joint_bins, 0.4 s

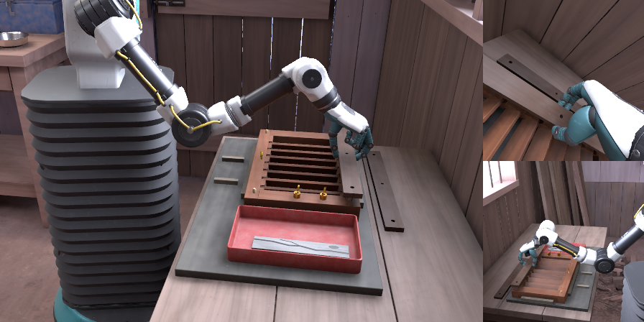R joints 36 10 90 2 -84 11, 607 -321 91, 2 -1 -100, 97 -22 2, 35, tips 15 19 124, 24 68 125, 6 69 125, -10 43 56, -22 42 51. Torso joints 297. Base. Camera 247 -1334 603, 9 88 -46, 100 -9 1

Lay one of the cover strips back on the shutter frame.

126 128 125 128 133 128 53 128 128 128 128 128 128 128 128 128 128 128 128 128 128 128 128 128 128 128
